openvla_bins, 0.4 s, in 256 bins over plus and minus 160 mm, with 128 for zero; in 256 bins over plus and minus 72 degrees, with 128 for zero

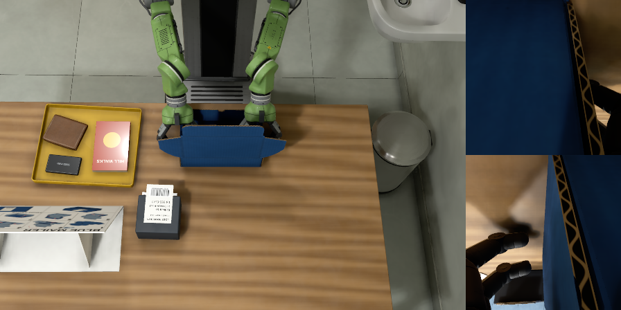R -161 -24 1709, 3 86 51, 100 -5 4, 28, tips 19 -23 131, 18 22 130, -18 23 130, -18 -22 130. L 79 -30 1719, -2 87 49, 100 -2 7, 28, tips 18 23 130, 18 -21 130, -18 -21 130, -18 23 130. Base. Camera 2399, 4 -40 -92

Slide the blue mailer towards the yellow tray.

132 111 114 132 128 131 61 128 128 128 128 129 128 128 128 128 128 128 128 130 110 111 135 129 130 57 128 128 128 128 128 128 128 128 128 128 128 128 128 128 128
